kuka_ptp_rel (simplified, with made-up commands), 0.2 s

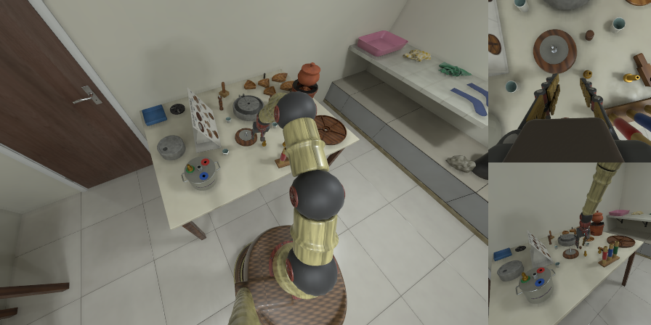R joints 0 39 29 73 3 17 -3, 801 6 948, 38 1 -93, 1 -100 -1, 46. Torso joints 348. Camera 50 184 1826, 53 -6 -85, -11 -99 0

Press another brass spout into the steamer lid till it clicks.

PTP_REL {A1 2.52, A2 3.84, A3 -0.75, A4 -3.47, A5 -0.18, A6 0.13, A7 0.32}
